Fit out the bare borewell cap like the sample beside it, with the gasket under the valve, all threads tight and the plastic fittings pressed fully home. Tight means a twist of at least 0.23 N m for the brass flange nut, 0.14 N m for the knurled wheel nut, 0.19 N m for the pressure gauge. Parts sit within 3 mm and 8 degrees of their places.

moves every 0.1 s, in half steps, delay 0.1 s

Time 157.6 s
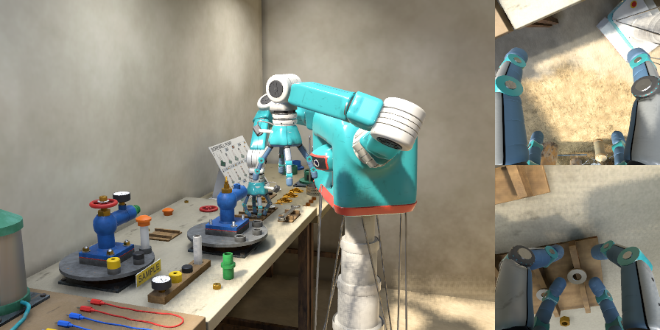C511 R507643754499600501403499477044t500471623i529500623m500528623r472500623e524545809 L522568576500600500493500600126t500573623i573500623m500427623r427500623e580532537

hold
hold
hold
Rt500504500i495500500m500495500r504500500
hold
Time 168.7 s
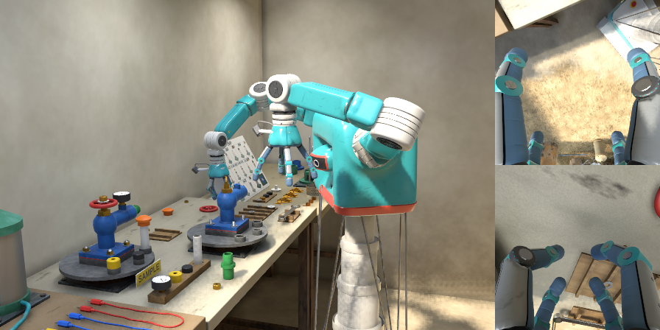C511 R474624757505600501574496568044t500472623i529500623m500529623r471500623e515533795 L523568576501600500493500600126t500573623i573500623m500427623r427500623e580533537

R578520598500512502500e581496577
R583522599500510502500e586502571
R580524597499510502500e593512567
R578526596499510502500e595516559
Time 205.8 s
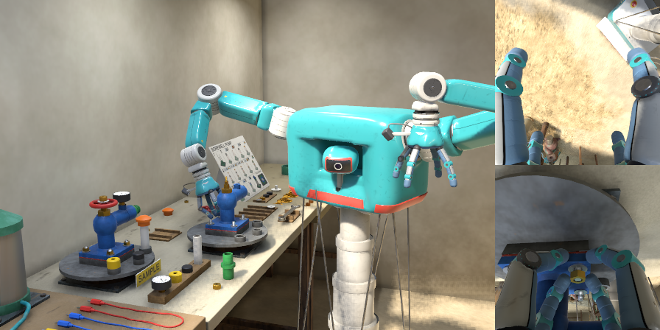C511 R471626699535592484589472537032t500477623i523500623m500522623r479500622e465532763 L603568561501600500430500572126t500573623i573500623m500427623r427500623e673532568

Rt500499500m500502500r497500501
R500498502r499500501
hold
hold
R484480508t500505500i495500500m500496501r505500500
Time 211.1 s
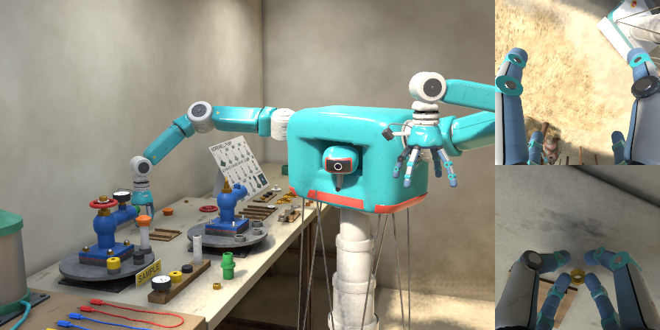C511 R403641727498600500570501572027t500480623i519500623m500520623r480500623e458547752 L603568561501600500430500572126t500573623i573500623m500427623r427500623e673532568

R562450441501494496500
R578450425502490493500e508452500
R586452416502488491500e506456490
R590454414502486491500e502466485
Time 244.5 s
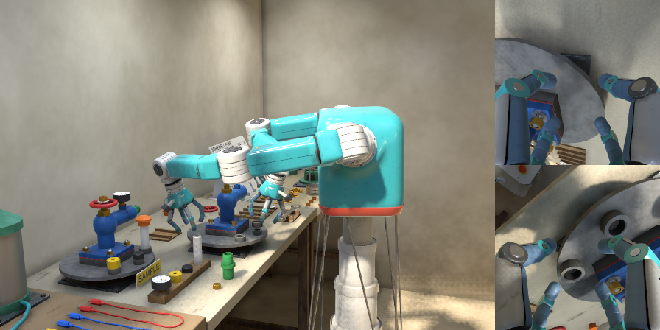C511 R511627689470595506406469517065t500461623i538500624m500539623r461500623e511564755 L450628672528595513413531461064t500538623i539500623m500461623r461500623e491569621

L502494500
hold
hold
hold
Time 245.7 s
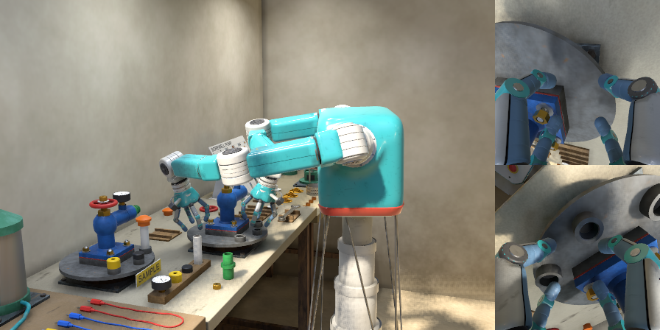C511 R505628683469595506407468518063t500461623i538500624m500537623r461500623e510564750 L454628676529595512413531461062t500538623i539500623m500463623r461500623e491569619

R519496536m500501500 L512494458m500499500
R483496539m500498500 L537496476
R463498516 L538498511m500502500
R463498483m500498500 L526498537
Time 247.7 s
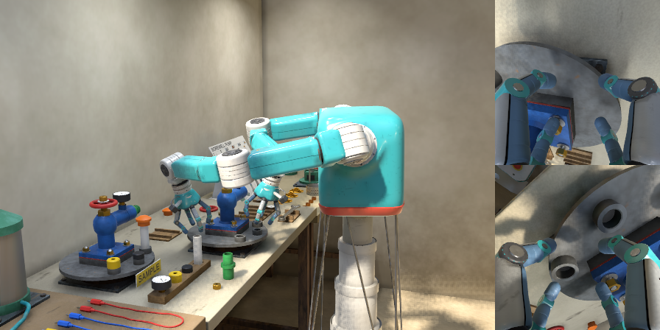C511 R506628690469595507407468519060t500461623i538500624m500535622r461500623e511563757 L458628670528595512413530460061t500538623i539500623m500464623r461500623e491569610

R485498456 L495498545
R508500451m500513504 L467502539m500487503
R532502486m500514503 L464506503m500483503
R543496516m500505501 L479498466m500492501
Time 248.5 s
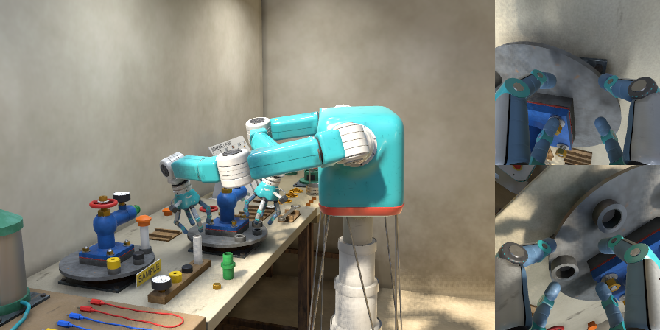C511 R506628690469595506407468518064t500461623i538500624m500538623r461500623e511563756 L457628669528595512413530460064t500538623i539500623m500461623r461500623e491569611

R485498456 L495498545
R509502452m500514503 L467502539m500488503
R532502486m500514502 L464504503m500483503
R543496516m500506500 L479498466m500492501
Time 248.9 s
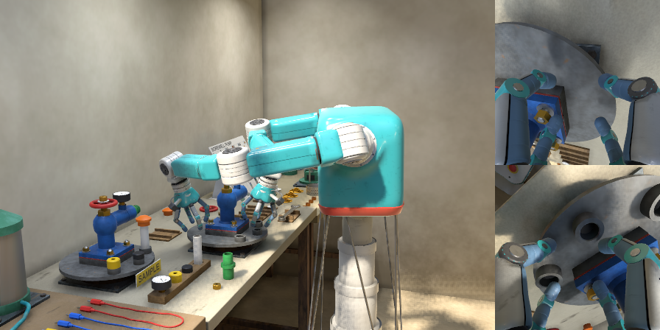C511 R505628684469595506407468519063t500461623i538500624m500537623r461500623e510564751 L454629676529595512413531461061t500538623i539500623m500464623r461500623e491569618

R519496534m500501500 L512494458m500498500
R485498539m500498500 L537496476m500502500
R463498516 L538498511e502512475
R463498483 L524498537e504514517
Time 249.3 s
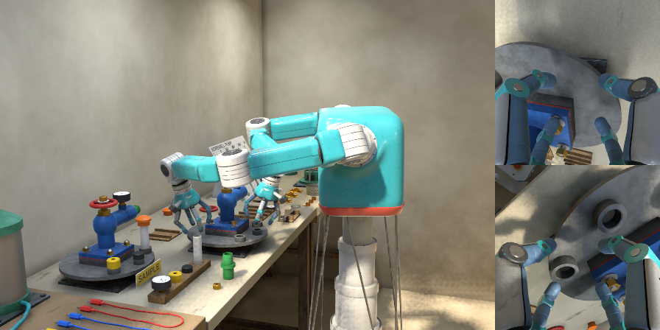C511 R506628690469595506407468518064t500461623i538500624m500538623r461500623e511563756 L457628669528595512413530460064t500538623i539500623m500461623r461500623e491569611

R485498456 L495498545e502502551
R508502451m500513503 L467504539m500488502
R530502486m500514502 L464506503m500484503
R543496516m500506500 L479496466m500493501
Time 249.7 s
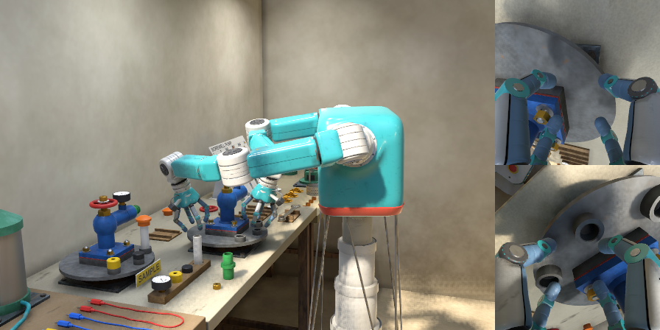C511 R505628683469595506407468518063t500461623i538500624m500537623r461500623e510564750 L454629676529595512413531461061t500538623i539500623m500464623r461500623e491570619

R521496534m500501500 L512494458m500498500
R485498539m500498500 L539496476m500501500
R461498516 L540498511
R461498483 L524498537
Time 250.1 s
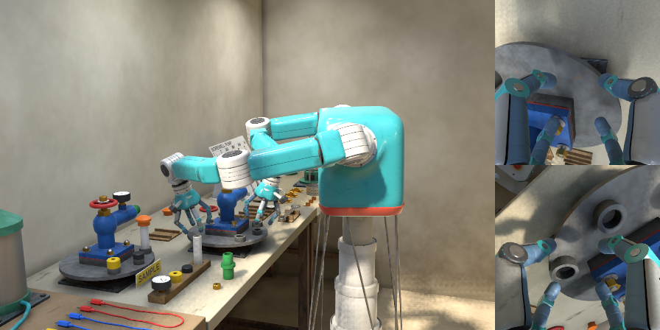C511 R506628690469595506407468518064t500461623i538500624m500538623r461500623e511563756 L457628669528595512413530460064t500538623i539500623m500461623r461500623e491570611

R485498458 L493498545
R509500452m500514503 L467502539m500488503
R532502486m500514502 L464504503m500484503
R543498514m500506501 L479496466m500493501
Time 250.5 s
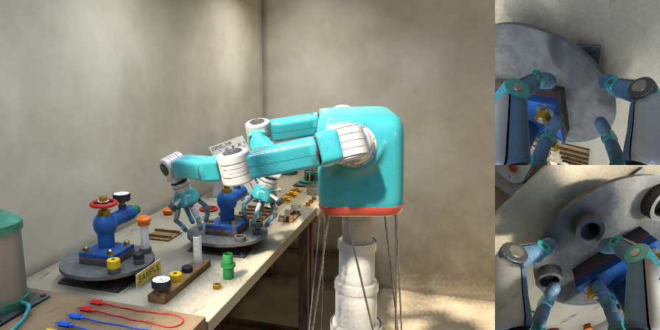C511 R505628684469595506407468519063t500461623i538500624m500537623r461500623e510563750 L454629676529595512413531461062t500538623i539500623m500463623r461500623e491570618

R519496534m500501500 L512494458m500499500
R485496539m500498500e503502545 L537498476
R463498516 L538498511m500502500
R463498483 L526498537
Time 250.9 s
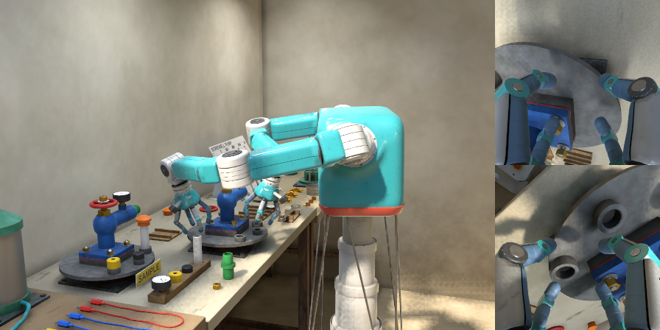C511 R506628690469595506407468518064t500461623i538500624m500538623r461500623e511563756 L457629669528595512413530460064t500538623i539500623m500461623r461500623e491570611

R483498459 L495498545
R507502453m500514503 L467502539m500488503
R532502486m500514502 L464504503m500484503
R545496515m500506501 L479496466m500492501
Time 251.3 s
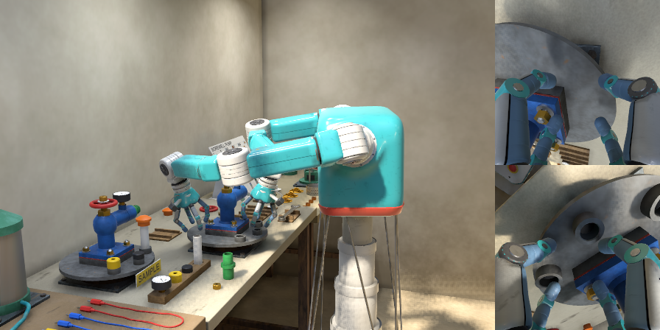C511 R505628684469595506407468518063t500461623i538500624m500537623r461500623e510564751 L454629676529595512413531461061t500538623i539500623m500464623r461500623e491569618

R521496534m500501500 L512494458m500498500
R485498539m500498500 L537498476m500501500
R461498516 L538498511m500502500
R461498483 L526498537
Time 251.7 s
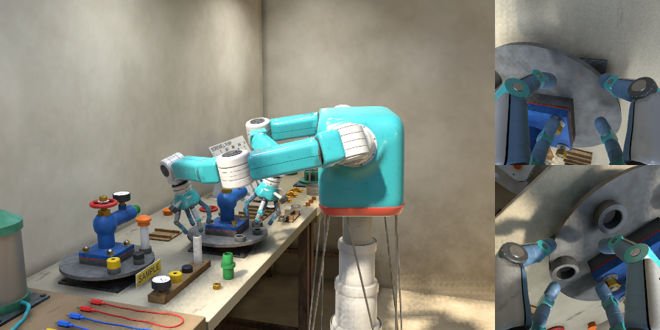C511 R506628690469595506407468518064t500461623i538500624m500538623r461500623e511563756 L457629669528595512413530460064t500538623i539500623m500461623r461500623e491570611

R485498456 L495498545
R509502454m500514503 L465502542m500488502
R534502498m500514502 L461504508m500484503
R553496532m500505500 L469496475m500492501
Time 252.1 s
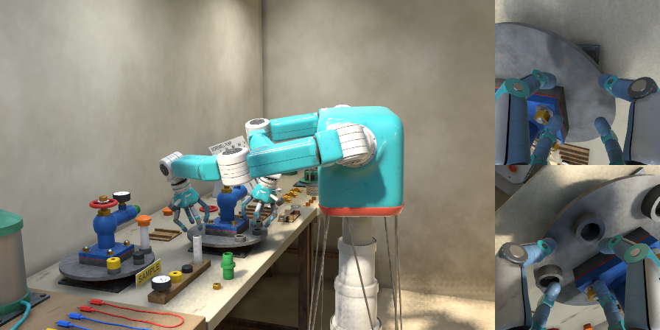C511 R507628685469595506407468518065t500461623i538500624m500539623r461500623e510564751 L453629675529595512413531461063t500538623i539500623m500462623r461500623e491569620

R538496530m500501500 L485496473m500498500
R513498511m500498500 Lm500502500
R502498501 Lm500502500
hold
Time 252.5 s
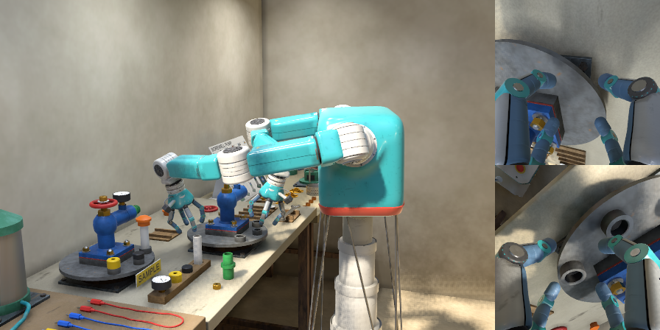C511 R511628689469595506407468518066t500461623i538500624m500540623r461500623e511564754 L451629672528595512413531460065t500538623i539500623m500460623r461500623e491569620

R500496500 L505496497
R484498508 L526496487
R464498513501500498500 L547498482
R456498499 L544498503
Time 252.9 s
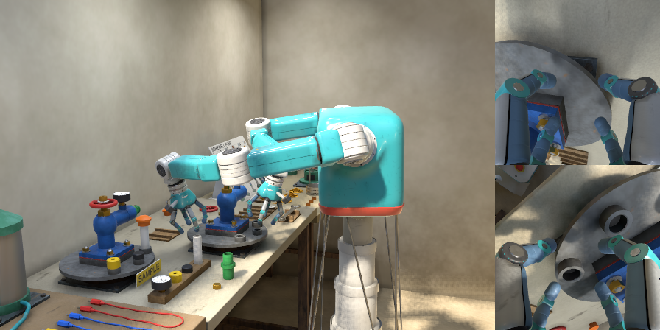C511 R509628690469595506407468518065t500461623i538500624m500539623r461500623e511563755 L454629670528595512413530460064t500539623i539500623m500461623r461500623e491569616

R459498477500500500500 L527496532
R483498459 L495498545
R507502453m500514503 L469504539m500488502
R531502484m500515503 L465506499m500485503
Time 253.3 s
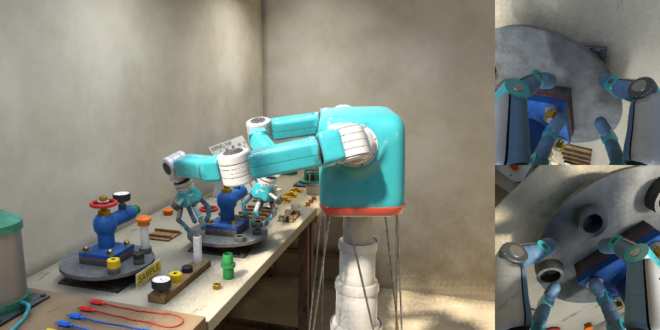C511 R504628685469595507407468518057t500461623i538500624m500532622r461500623e510562753 L456628675528595512413531461056t500539623i539500623m500469622r461500623e491569615

R543496516m500506501 L479496464m500493501
R521496536m500501500 L510494458m500499500
R485498541m500498500e503502547 L538496478
R463498516 L540498511
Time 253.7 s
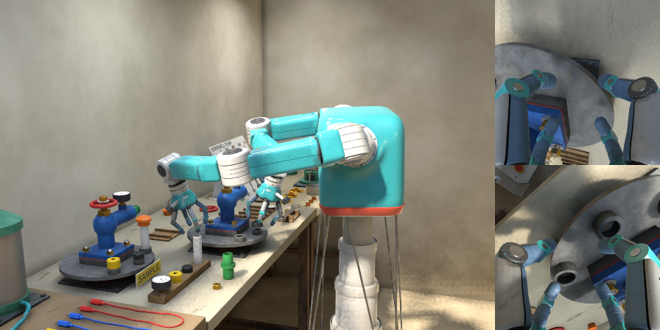C511 R508628689469595507407468518066t500461623i538500624m500541624r461500623e510563753 L455629669528595512413530460066t500539623i539500623m500460623r461500623e491569615

R461498483m500498500 L526498537
R485498456m500505501 L495498545
R508502451m500514503 L466504537m500488503
R532502486m500515502 L463506501m500485503
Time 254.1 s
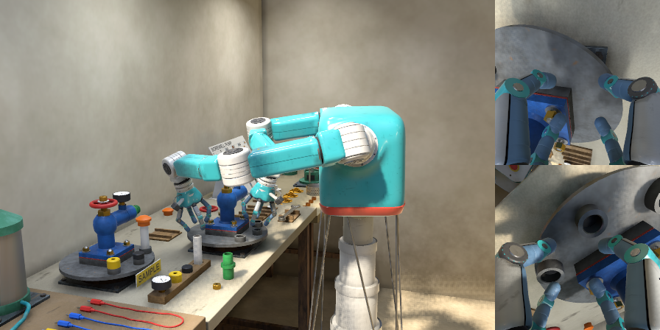C511 R504628685469595507407468518058t500461623i538500624m500532623r461500623e510563753 L456628675528595512413531461056t500539623i539500623m500469621r461500623e491569615

R543496516m500506500 L481496466m500494501
R519496534m500501500 L512494458m500499500
R485498539m500498500 L537496474
R463498516 L540498511m500502500
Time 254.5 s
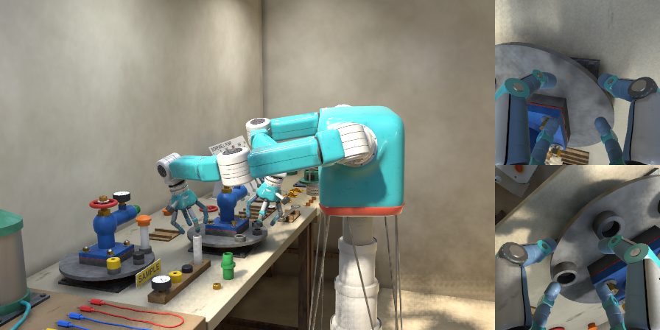C511 R508628689469595507407469518066t500461623i538500624m500541623r461500623e511563753 L455629669528595512413530460065t500539623i539500623m500460623r461500623e491569615

R463498483 L526498537
R483498459 L495498545
R507502453m500513503 L467502539m500488503
R531502484m500514502 L464504503m500484503
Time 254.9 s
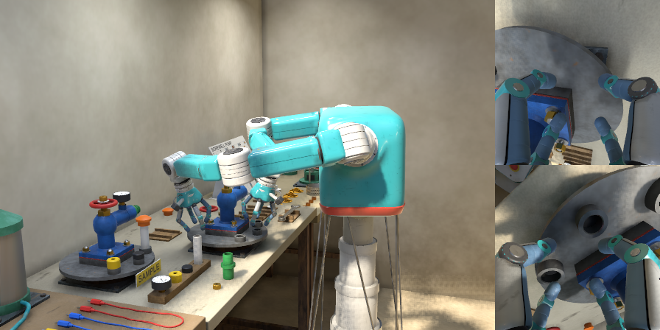C511 R504628685469595507407468518058t500461623i538500624m500532622r461500623e510563753 L456628675528595512413531461055t500539623i539500623m500470622r461500623e491569615

R543496516m500506501 L479496466m500493501
R519496534m500501500 L512494458m500499500
R485498539m500498500 L537498476e501514438
R463498516 L537498509
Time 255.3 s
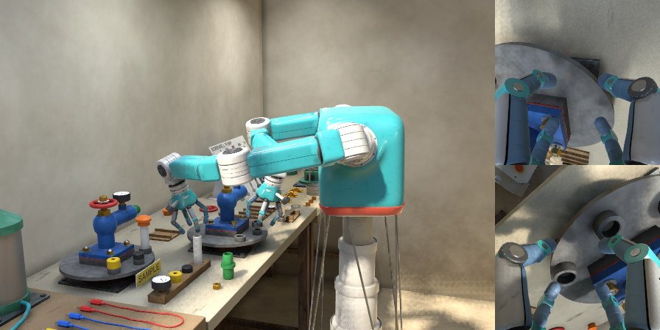C511 R508628689469595507407469518066t500461623i538500624m500541624r461500623e510563753 L455629669528595512413530460066t500539623i539500623m500460624r461500623e491569615

R461498483 L523498535
R483498459m500505501 L495498545
R509502452m500514503 L469502539m500489502
R531502484m500515503 L466504502m500485503
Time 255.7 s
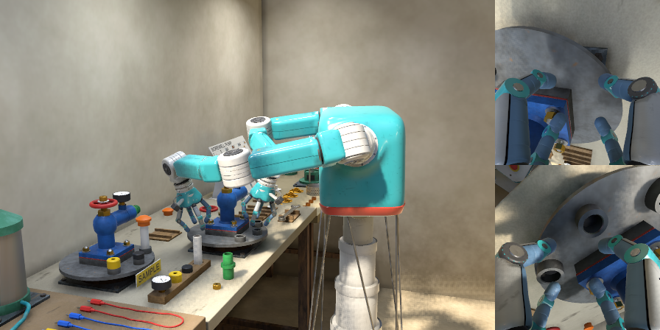C511 R504628685469595507407468518057t500461623i538500624m500532622r461500623e510562753 L456628675528595512413531461056t500539623i539500623m500469622r461500623e491570615

R543496516m500507501 L479496466m500493501
R519496536m500501500e502506534 L510494458m500499500
R485498539m500498499 L537496476
R463498516 L538498511
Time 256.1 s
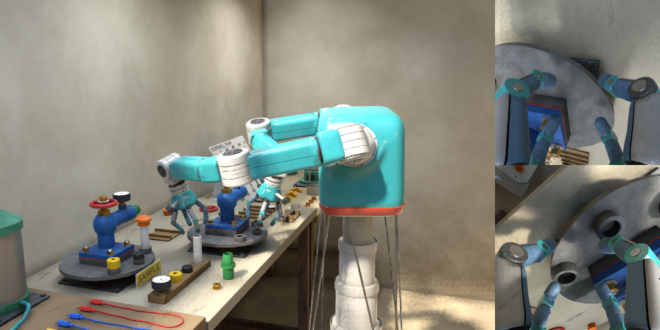C511 R508628689469595507407469518066t500461623i538500624m500541624r461500623e510563753 L455629669528595512413530460065t500539623i539500623m500460623r461500623e491570615

R463498483 L524498537
R485498456 L495498545
R507502453m500513504 L469502539m500488503
R531502484m500514503 L465504501m500485503
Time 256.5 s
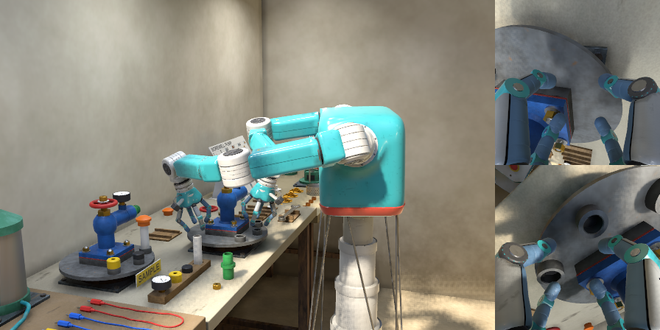C511 R504628685469595507407468518058t500461623i538500624m500533622r461500623e510563753 L456628675528595512413531461056t500539623i539500623m500469622r461500623e491570615

R543496516m500505501 L479496464m500494501
R519496534m500501500 L512494458m500499500
R485498539m500498500 L537498476
R463498516 L538498511m500502499
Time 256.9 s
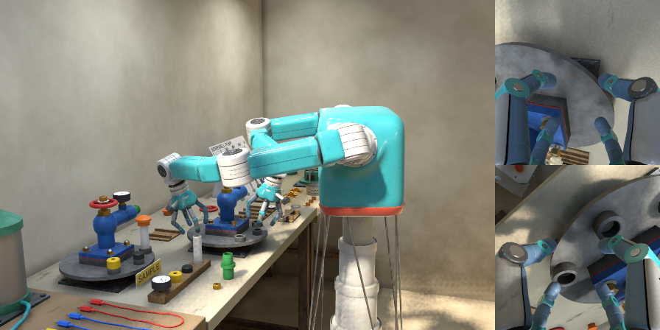C511 R508628689469595507407469518066t500461623i538500624m500541624r461500623e510563753 L455629669528595512413530461066t500539623i539500623m500460623r461500623e491569615

R463498483 L526498537
R483498459 L495498545
R507502453m500514503 L466502537m500488503
R531502484m500515502 L465504499m500485504
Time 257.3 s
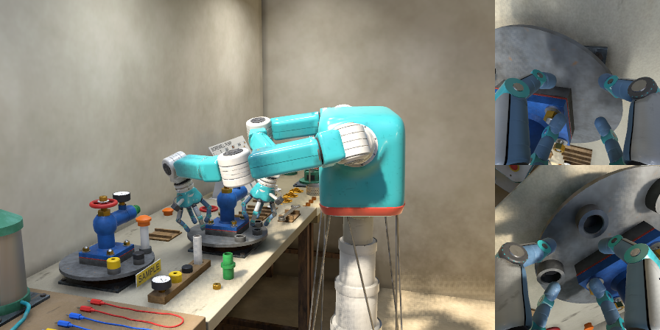C511 R504628685469595507407468518057t500461623i538500624m500532622r461500623e510562753 L456629675528595512413531461056t500539623i539500623m500469621r461500623e491570615

R543496516m500507501 L479496466m500494501
R519496534m500501500 L512496458m500499500
R485498539m500498500 L537496476
R463498516 L539498509
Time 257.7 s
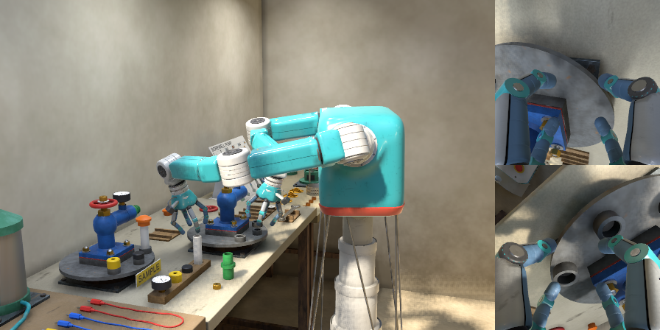C511 R508628689469595507407469518067t500461623i538500624m500541624r461500623e510563753 L455629669528595512413530460065t500539623i539500623m500460623r461500623e491569615

R463498483 L526498537m500501500
R483498457 L495498545
R507502453m500513503 L467502539m500489503
R532502486m500514502 L463504501m500485503
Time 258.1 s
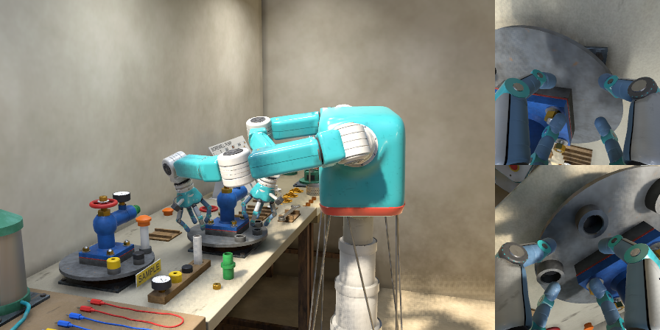C511 R504628685469595507407468518058t500461623i538500624m500532622r461500623e510562753 L456629675528595512413531461056t500539623i539500623m500469621r461500623e491570615

R543496516m500506501e501510514 L479496466m500493501
R519496534m500501500 L512496458m500499500
R485498539m500498500 L537498476
R463498516 L538498511
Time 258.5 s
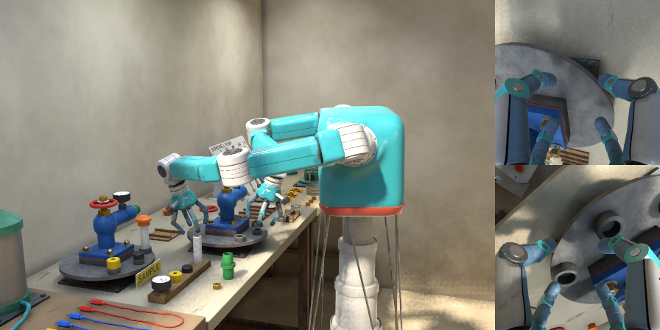C511 R508628689469595507407469518066t500461623i538500624m500541624r461500623e511564753 L455629669528595512413530460066t500539623i539500623m500460623r461500623e491569615

R463498483 L526496537
R485498456 L495498545
R507502453m500514503 L466502537m500488503
R531502484m500515502 L463504501m500485503
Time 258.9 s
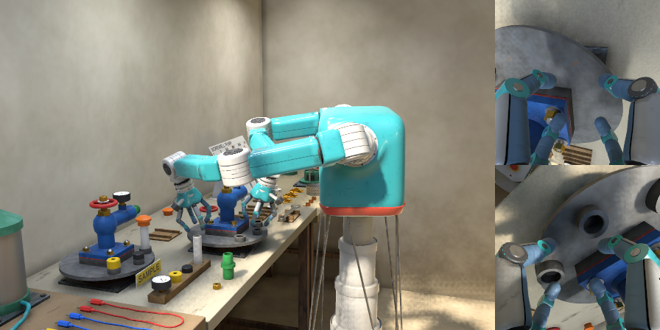C511 R504628685469595507407468518058t500461623i538500624m500532622r461500623e510563753 L456629675528595512413531461056t500539623i539500623m500469622r461500623e491569615

R543496516m500506500 L479496466m500494501
R519496534m500501500 L512496458m500499500
R485498539m500498500 L539498476
R463498516 L540498511m500502500
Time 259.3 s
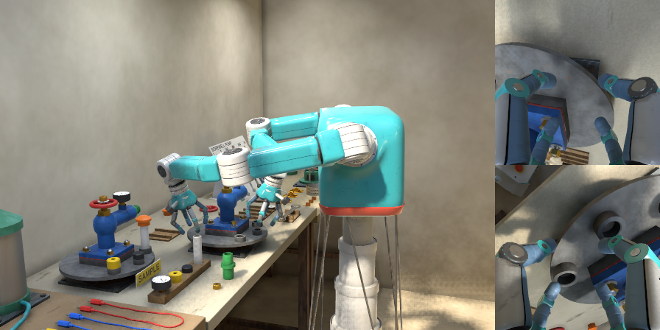C511 R508628689469595507407469518066t500461623i538500624m500541623r461500623e510563753 L455629669528595512413530460065t500539623i539500623m500460623r461500623e491569615

R463498483 L524498537
R483498459 L495498545
R507500455m500513503 L467502539m500488502
R534502496m500514503 L460504504m500484503
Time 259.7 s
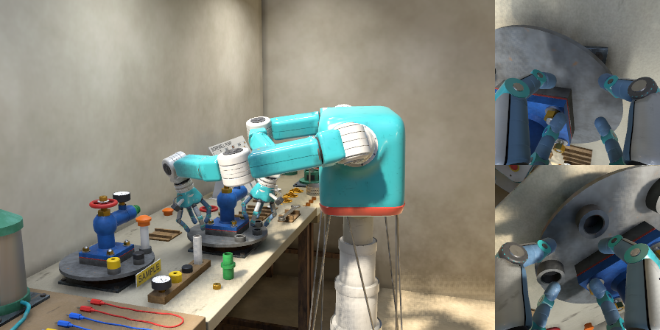C511 R504628685469595507407468518057t500461623i538500624m500532622r461500623e510562753 L456629675528595512413531461056t500539623i539500623m500470622r461500623e491569615

R553498530m500507501 L469496475m500493501
R538496530m500501500 L483496473m500499500
R515496511
R502498501
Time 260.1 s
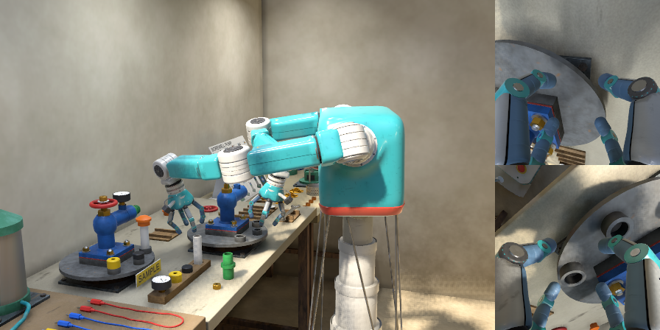C511 R511628689469595507407469518066t500461623i538500624m500541624r461500623e510563754 L450629672528595512413531460065t500539623i539500623m500460623r461500623e491568621

Rm500498500
hold
hold
R484498508 L528496487
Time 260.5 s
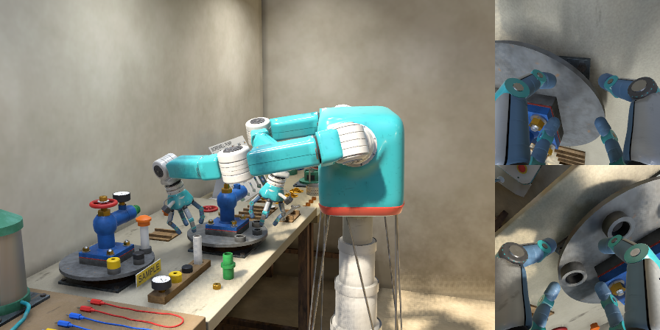C511 R511628689469595507407469518064t500461623i538500624m500539624r461500623e510563754 L450629672528595512413530460064t500539623i539500623m500461623r461500623e491568621

R467496515 L555494480
R458496498 L552496501
R461496477 L529496534
R484498461 L495498545
